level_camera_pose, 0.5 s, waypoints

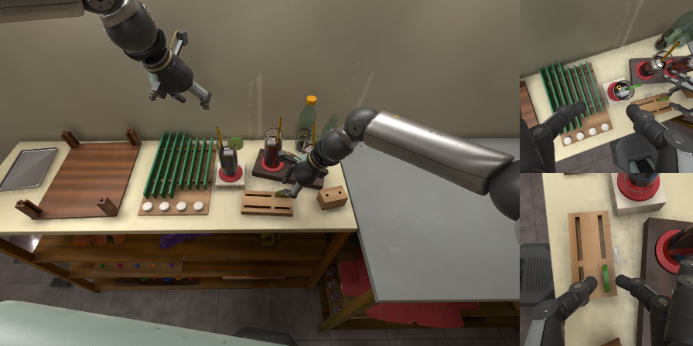R 80 635 441, -45 89 10, 9 -7 99, 22, tips 0 -21 145, 23 94 136, 0 19 147, -23 102 129. L -167 381 521, 17 90 39, 92 0 -38, 50, tips 0 35 145, 23 -103 129, 0 -33 147, -23 -103 129. Base. Head 8 52. Camera 722, 0 79 61, 100 0 0
R520659360455589510509493599022t500500500i500500500m500500500r500500500 L458595380517590539592500462050t500500500i500500500m500500500r500500500 B500500500 E500500

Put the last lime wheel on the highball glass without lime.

R519665361455589510509493599022i500505496 L458595380517590539592500462051 B501500500 E501500
